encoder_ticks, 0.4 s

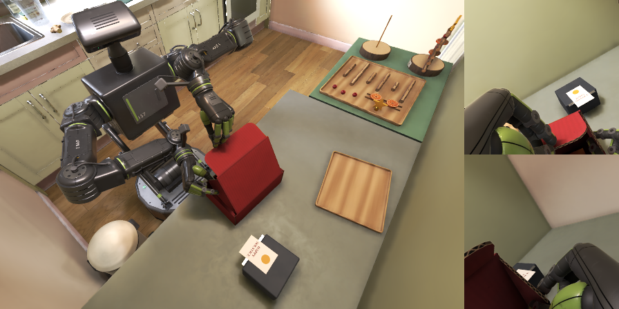R joints 100 27 -106 117 -164 104 0, 572 -91 911, 90 31 -30, 37 -92 15, 0, tips 15 39 124, 17 52 125, 6 45 63, -10 43 56, -22 42 51. L joints 121 23 -88 99 72 -75 84, 518 -18 1030, 25 -25 -93, -97 1 -26, 0, tips 15 -40 124, 24 -50 125, 6 -47 123, -10 -41 61, -21 -41 54. Torso joints 211. Base. Camera 844 -275 1534, -42 41 -81, 74 68 -4
3183,2350,840,3379,178,3228,2044,0,15,39,124,17,52,125,6,45,63,-10,43,56,-22,42,51,3425,2311,1049,3172,2867,1191,3004,0,15,-40,124,24,-50,125,6,-47,123,-10,-41,61,-21,-41,54,211,0,0,2048

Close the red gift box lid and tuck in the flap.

3183,2352,840,3379,180,3219,2040,0,15,61,114,21,30,113,6,45,63,-11,43,56,-21,42,51,3411,2320,1045,3207,2850,1189,3031,9,15,-34,124,25,-59,125,7,-59,125,-10,-41,63,-21,-41,57,211,0,0,2048
